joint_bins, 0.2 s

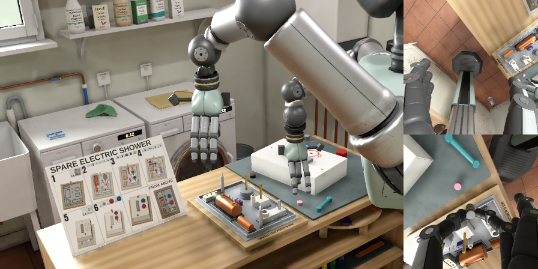R joints 93 95 -116 128 -72 -11 12, 294 -433 128, -2 4 -100, -31 95 5, 11, tips 0 -16 144, 23 78 145, 0 14 146, -23 81 144. L joints 138 3 -117 94 -63 46 -89, 485 -28 438, 0 0 -100, 0 -100 0, 126, tips 0 76 145, 23 -74 147, 0 -74 147, -23 -74 147. Torso joints 909. Base. Camera 232 1002 903, 24 -89 -38, -97 -23 -6

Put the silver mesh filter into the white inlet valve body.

127 95 133 127 129 132 153 1 128 128 128 128 128 128 128 128 128 128 128 128 128 128 128 128 128 128 128 255 128 128 128 128 128 128 128 128 128 128 128 128 128 128 128 128
